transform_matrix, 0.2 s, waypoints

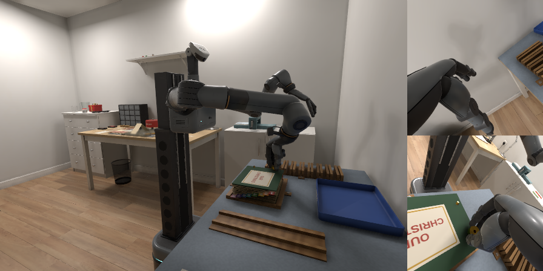R 535 -244 73, 0 -1 -100, -59 81 0, 17, tips 17 29 124, 25 61 124, 6 64 125, -13 40 60. L 598 154 233, 0 0 -100, -100 0 0, 96, tips 17 13 122, 29 -106 123, 6 -107 125, -18 -107 121. Base. Camera 655 -1052 348, -46 87 -19, 89 46 -3
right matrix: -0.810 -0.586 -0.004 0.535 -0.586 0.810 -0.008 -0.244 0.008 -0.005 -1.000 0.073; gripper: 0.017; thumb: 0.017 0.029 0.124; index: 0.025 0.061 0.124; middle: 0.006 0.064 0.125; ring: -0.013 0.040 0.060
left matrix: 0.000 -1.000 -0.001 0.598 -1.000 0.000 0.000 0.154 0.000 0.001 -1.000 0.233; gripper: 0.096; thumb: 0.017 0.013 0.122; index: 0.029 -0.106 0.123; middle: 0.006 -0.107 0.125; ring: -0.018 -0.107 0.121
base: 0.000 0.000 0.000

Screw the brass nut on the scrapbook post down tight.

right matrix: -0.970 0.244 -0.010 0.536 0.244 0.970 -0.002 -0.244 0.009 -0.004 -1.000 0.073; gripper: 0.002; thumb: 0.018 0.041 0.121; index: 0.024 0.054 0.122; middle: 0.006 0.057 0.122; ring: -0.013 0.041 0.057
left matrix: 0.000 -1.000 -0.001 0.598 -1.000 0.000 0.001 0.154 -0.001 0.001 -1.000 0.233
base: 0.000 0.000 -0.001
